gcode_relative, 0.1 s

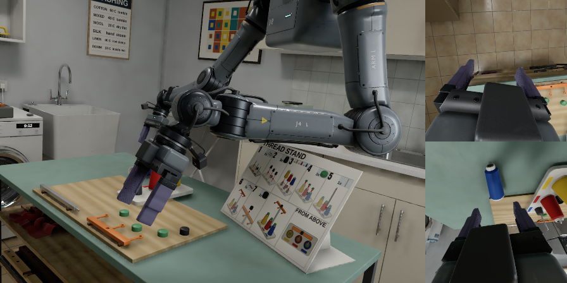R 406 -598 951, 31 29 -90, -69 73 0, 74. L 428 333 1025, 44 18 -88, 39 -92 0, 94. Base. Camera 419 979 1280, -18 -97 -19, -98 16 10

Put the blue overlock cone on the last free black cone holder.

T1 G91 G1 X0.0 Y0.0 Z-11.7
T2 G91 G1 X0.0 Y-0.2 Z-12.0
